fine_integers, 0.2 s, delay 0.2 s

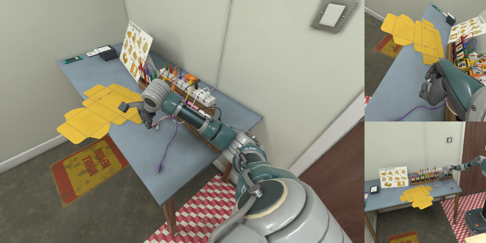R 565 -252 929, -9 10 -99, 98 -16 -10, 4, tips 18 33 105, 18 61 107, 6 44 73, -10 40 65, -21 39 59. Base. Head -41 46. Camera 113 -57 1443, 52 -45 -72, -66 -75 0
56523,-25193,92860,-22955,-19408,17,370,1763,3343,10533,1816,6064,10670,642,4362,7346,-954,4023,6534,-2093,3912,5930,0,0,0,-7186,8065

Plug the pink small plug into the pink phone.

61503,-32611,88965,-21470,-18493,204,589,1733,3236,10598,1785,6181,10738,638,4376,7453,-959,3976,6560,-2065,3917,5994,-19,1,1,-7193,8066
